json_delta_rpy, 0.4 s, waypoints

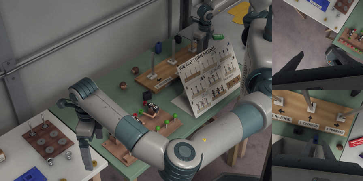R 296 -536 122, 2 -2 -100, -53 -85 0, 42. L 628 427 380, 0 0 -100, 0 -100 0, 128. Base. Camera 304 1227 1357, 16 -74 -65, -98 -17 -5

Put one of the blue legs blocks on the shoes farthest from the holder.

{"right": {"position": {"x": -4.2, "y": 11.8, "z": -64.7}, "rotation": {"roll": 0.9, "pitch": 1.0, "yaw": -3.6}}, "left": {"position": {"x": -0.4, "y": 0.1, "z": 0.1}}}
